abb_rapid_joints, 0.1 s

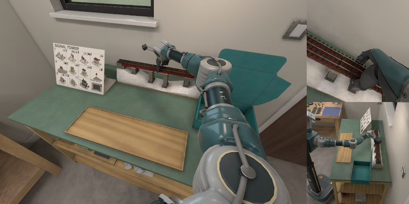R joints 84 60 -88 52 58 -58 65, 653 -600 150, 14 2 -99, 49 -87 5, 44, tips 16 18 124, 24 78 125, 6 76 125, -10 43 56, -22 42 51. Torso joints 724. Base. Head -42 46. Camera 114 -60 606, 52 -46 -72, -67 -74 0
MoveAbsJ [83.6,60.3,-87.7,52.1,57.6,-57.5,65.5], vmax, fine, tool0;
g_MoveTo 43.9;
Set_thumb [15.8,18.0,124.1];
Set_index [24.2,77.8,125.2];
Set_middle [6.3,75.9,125.1];
Set_ring [-9.7,43.2,55.7];
Set_little [-22.0,41.8,50.6];
Set_torso [724.0];
Set_base [0.0,0.0,0.0];
Set_head [-42.0,45.9];

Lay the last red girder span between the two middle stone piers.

MoveAbsJ [83.5,60.1,-87.7,51.7,57.8,-57.4,65.4], vmax, fine, tool0;
g_MoveTo 30.1;
Set_thumb [15.8,21.0,124.1];
Set_index [24.2,76.8,125.2];
Set_middle [6.3,73.9,125.1];
Set_ring [-9.8,43.4,55.6];
Set_little [-21.7,41.8,50.6];
Set_base [0.1,0.0,0.0];
